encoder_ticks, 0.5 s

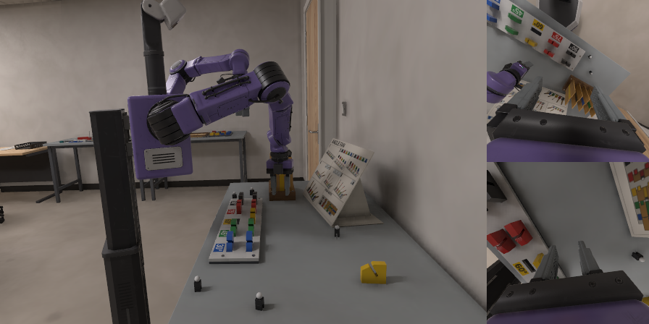R joints 113 11 50 96 96 63 -5, 467 -26 115, 0 1 -100, 84 -54 0, 40. L joints 153 47 56 116 98 109 -159, 387 175 408, 0 0 -100, 0 100 0, 94. Torso joints 818. Base. Camera 15 -1171 472, 26 95 -19, 96 -27 -5
3332,2172,2611,3143,3141,2768,1992,40,3793,2583,2685,3370,3158,3285,242,94,818,0,0,2048

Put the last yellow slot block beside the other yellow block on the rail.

3442,2416,2471,3258,3131,2751,2131,43,3793,2583,2685,3370,3158,3286,242,94,818,0,0,2048
